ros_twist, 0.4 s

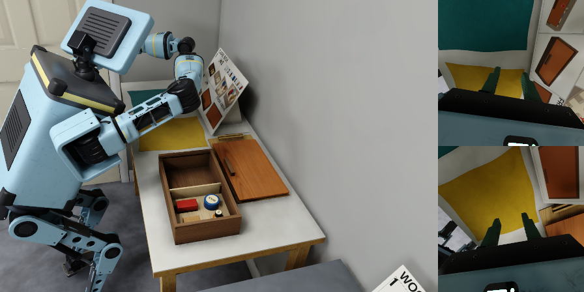R 549 14 145, 0 0 -100, 89 -45 0, 45. L 629 182 137, -1 0 -100, 89 -45 -1, 45. Base. Camera -114 -1213 920, 47 67 -58, 85 -53 7

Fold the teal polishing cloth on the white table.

right_twist: {linear: {x: 0.000, y: 0.000, z: 0.000}, angular: {x: 0.00, y: 0.00, z: 0.00}}
right_gripper: {position: 0.045}
left_twist: {linear: {x: 0.000, y: 0.000, z: 0.000}, angular: {x: 0.00, y: 0.00, z: 0.00}}
left_gripper: {position: 0.045}
cmd_vel: {linear: {x: 0.039, y: 0.143}, angular: {z: 0.252}}
